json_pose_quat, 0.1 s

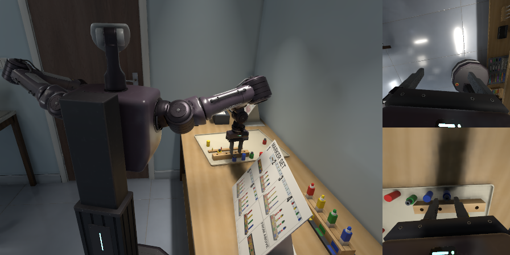R 453 -451 64, 0 0 -100, -45 90 0, 38. L 405 381 93, 0 0 -100, 0 -100 0, 110. Base. Camera -693 -389 706, 90 15 -41, 17 -98 2
{"right": {"position": [0.453, -0.451, 0.064], "rotation": [0.000, 0.229, -0.973, 0.000], "gripper": 0.038}, "left": {"position": [0.405, 0.381, 0.093], "rotation": [0.000, 1.000, 0.000, -0.001], "gripper": 0.110}, "base": [0.000, 0.000, 0.000]}

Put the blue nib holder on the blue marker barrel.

{"right": {"position": [0.451, -0.450, 0.056]}}
